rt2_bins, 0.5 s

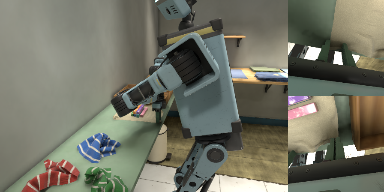R 253 -298 59, -9 1 -100, 0 -100 -1, 2. L 211 -104 17, 0 0 -100, 0 -100 0, 30. Base. Camera -40 988 548, 28 -90 -32, -96 -28 -3

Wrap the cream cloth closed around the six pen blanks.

0 128 128 128 128 128 128 248 128 128 124 128 128 128 186 128 128 128
